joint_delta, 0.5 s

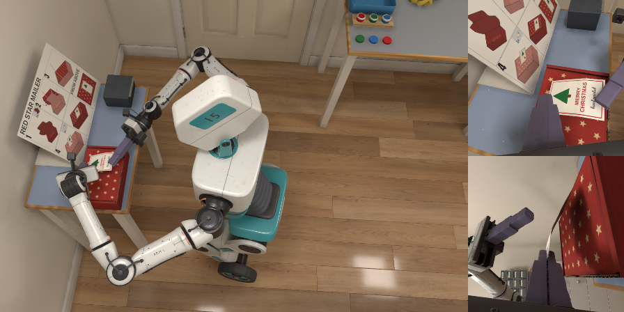R joints 71 45 -88 111 -3 5 -6, 485 65 934, 31 95 -8, -17 -3 -99, 0. L joints 87 47 -67 94 -83 71 -12, 569 121 968, 33 -55 -77, -85 -52 1, 0. Torso joints 245. Base. Camera -94 623 2422, 8 -42 -90, -97 -24 2

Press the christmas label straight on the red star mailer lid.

R507482490497505484507501 L496499499501497496501501 B500500500
